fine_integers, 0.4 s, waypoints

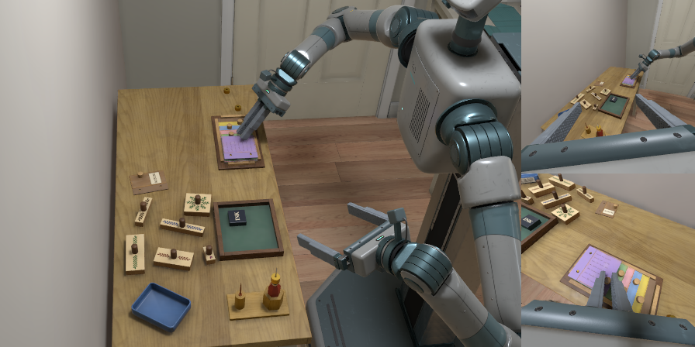R 507 -290 48, 58 22 -79, 36 -93 0, 15. L 409 339 328, 45 -79 -40, -85 -52 5, 128. Base. Camera 719 1203 1319, -13 -71 -69, -99 13 6
50749,-29043,4769,-28144,-5193,-9740,1462,40901,33873,32768,19663,-10658,12414,12800,0,0,0

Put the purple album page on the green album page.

50751,-29064,3891,-28153,-5197,-9750,988,40887,33867,32779,19662,-10663,12425,12800,4,5,0
